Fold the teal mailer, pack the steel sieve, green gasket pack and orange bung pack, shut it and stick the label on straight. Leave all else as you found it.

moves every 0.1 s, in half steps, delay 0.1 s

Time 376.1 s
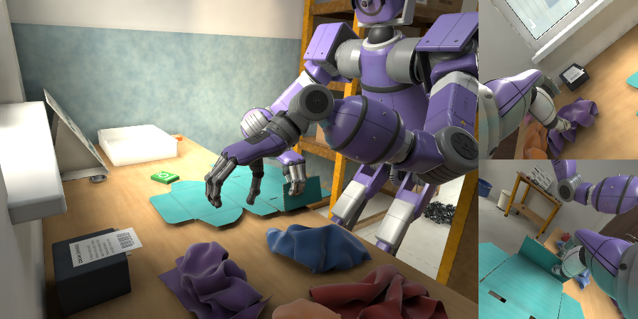C519 R540585439520595476555469423002t515538624i521554626m504554625r488552621e528561539 L499563379479597490589523540059t515491625i521417626m504417625r487416622e603546392

R497472509507526505500t500495500i500507500m500507500r500507500 L571496515503502493500t500495500i500506500m500507500r500507500e555504475
R501478508509530505500t500489500i500511500m500511500r500509500 L592496520505504491500t500492500i500505500
R501480508511536506500t500489500i500512500m500512500r500509501 L602496521504504489500t500495500i500507500m500507500r500505500
R499480506511538506500r500510501 L588494517505504491500t500491500m500505500r500506499
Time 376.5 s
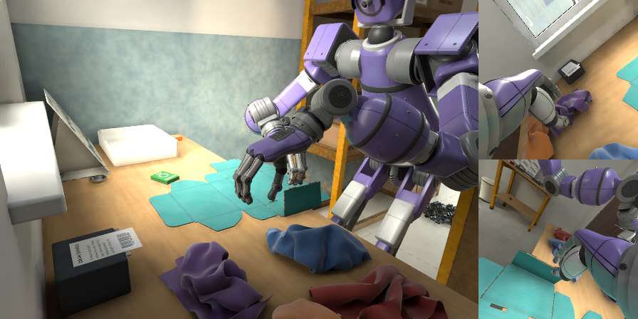C519 R539579442511597478540475412018t515530624i521563625m504563625r488561621e528560543 L516562383483598493591518538043t515482625i521424626m504424625r487423622e617547387

R497482507511538506500t500499500i500501500m500501500r500504501 L561496513505502493500t500496500i500506500m500505500r500506499
R493484507509536503500t500501500i500499500m500499500r500503500 L529500508t500496500m500504500r500505500
R491484507508536501500t500503500i500497500m500498500r500498500 Lt500495498i499505499
R487484510508536501500t500503500m501500500 Lt500498500i500501500
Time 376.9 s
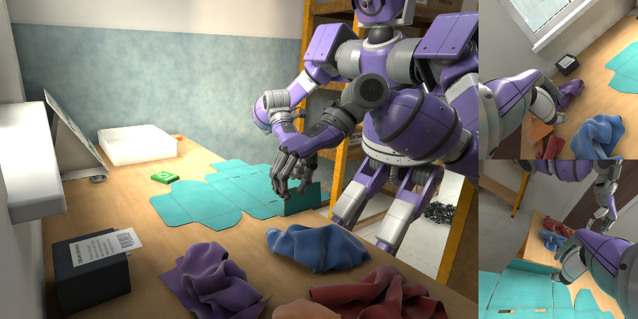C519 R538575443503599483514483402025t515527624i521567625m504567625r488567622e529561542 L527562386487599495591514538031t515476625i521430626m504430625r487430622e624547385

R483484511506536501500t500508499i500496499m501499500r500496500
R481486511506538501500t500503500i500497500m500496500
R479486511506536499500t500506499i500496499m500498500
R487492506504522499500t500498500i500499500
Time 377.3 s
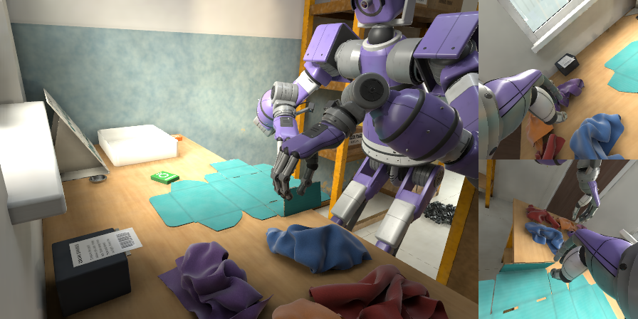C519 R534572446499599488487488402017t515532624i521563625m504564625r488563621e530562540 L527562386487599496592514538029t515475625i521431626m504431625r487431622e624547385

Rt500501500i500499500m500499500
R500500500t500507498i500496499m500498499
Rt500499500i500501500m499500500
Rt500497501m500499501
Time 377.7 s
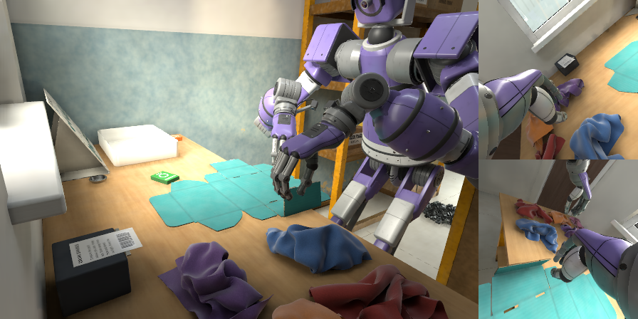C519 R533571446498599489481489402010t515536623i521560624m504563624r488563621e530562540 L527562386487599496592514538029t515475625i521431626m504431625r487431622e624547385

Rm500500501 B498497500
B494491499
L500498502 B489484498
B485477497
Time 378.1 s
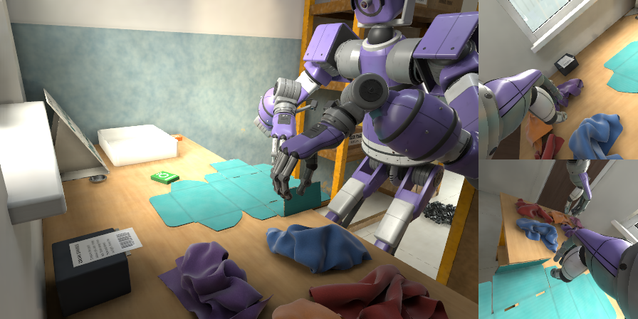C519 R533571449498599490481490402017t515531624i521563625m504563625r488563621e530562544 L526562388487599496592514538029t515475625i521431626m504431625r487431622e623547389

R500500502500502500500 B481472497
B479469497
R500500502500500500500 B478467497
B477465496
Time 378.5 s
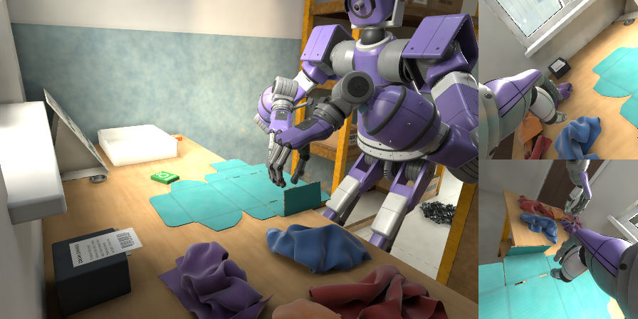C519 R533571465498599490479489403017t515531624i521563625m504563625r488563621e531562560 L526562404487599496592514537029t515475625i521431626m504431625r487431622e622547405

B477465496
B478467497
B480470497
B483475497
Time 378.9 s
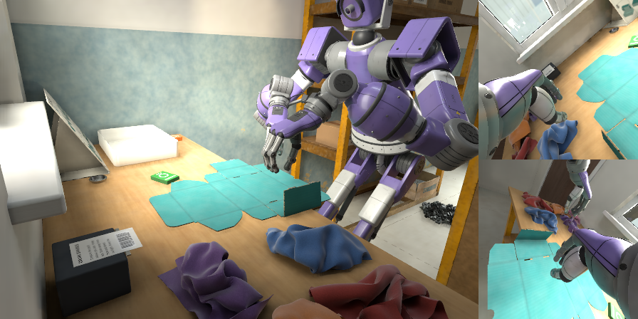C519 R532571484498599490478489403017t515531624i521563625m504563625r488563621e531562579 L525562423487599496592514536029t515475625i521431626m504431625r487431622e621547422

B486480498
B490485499
B494491499
R500500498
